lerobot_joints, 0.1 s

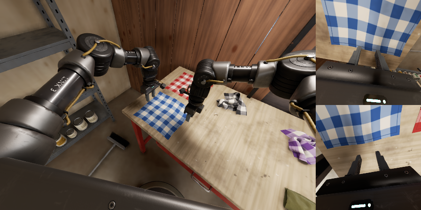R joints 94 10 -109 90 -72 3 106, 526 -91 895, 0 -1 -100, 90 -44 0, 42. L joints 94 7 -122 60 -64 18 26, 636 158 880, 0 0 -100, -87 49 0, 41. Torso joints 755. Base. Camera 126 14 1446, 63 12 -77, 18 -98 0
{"right_j1.pos": 93.6, "right_j2.pos": 10.3, "right_j3.pos": -109.3, "right_j4.pos": 90.3, "right_j5.pos": -71.6, "right_j6.pos": 3.3, "right_j7.pos": 106.1, "right_grip.pos": 38, "left_j1.pos": 93.8, "left_j2.pos": 7.4, "left_j3.pos": -121.5, "left_j4.pos": 60.2, "left_j5.pos": -64.3, "left_j6.pos": 18.3, "left_j7.pos": 26.5, "left_grip.pos": 37, "t1.pos": 754.7, "forward.pos": 0.0, "left.pos": 0.0, "turn_left.pos": 0.0}

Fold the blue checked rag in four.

{"right_j1.pos": 91.3, "right_j2.pos": 5.7, "right_j3.pos": -109.3, "right_j4.pos": 84.5, "right_j5.pos": -71.0, "right_j6.pos": 3.1, "right_j7.pos": 107.1, "right_grip.pos": 36, "left_j1.pos": 92.8, "left_j2.pos": 7.0, "left_j3.pos": -121.7, "left_j4.pos": 59.4, "left_j5.pos": -63.8, "left_j6.pos": 17.9, "left_j7.pos": 26.4, "left_grip.pos": 37, "t1.pos": 754.7, "forward.pos": 0.0, "left.pos": 0.0, "turn_left.pos": 0.0}
